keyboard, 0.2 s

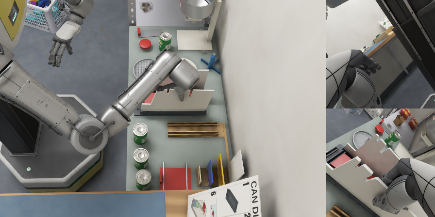R 123 1058 649, 17 97 -19, -8 21 98, 1, tips 17 41 134, 26 58 136, 8 57 135, -11 47 60. L -363 1099 849, -17 89 -42, 33 45 83, 104, tips 9 10 133, 25 -112 135, 7 -113 135, -11 -113 131. Base. Camera 1188, 4 87 49, 100 -5 0

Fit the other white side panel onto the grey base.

R> a2 f5 l1 x1
